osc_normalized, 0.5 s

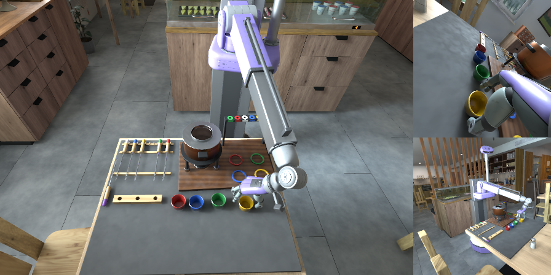R 731 140 51, 0 -1 -100, -18 -98 1, 70, tips 15 5 122, 24 90 123, 6 91 123, -9 31 78, -18 32 70. Base. Camera 1182 55 841, -68 -11 -72, -19 98 3

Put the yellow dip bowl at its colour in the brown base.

[0.001, -0.003, -0.039, 0.000, 0.000, 0.000, -0.33, -0.001, 0.038, 0.000, 0.000, -0.026, 0.005, 0.000, -0.030, 0.000, 0.000, 0.000, 0.000, 0.000, 0.000, 0.000, 0.000, 0.000, 0.000]
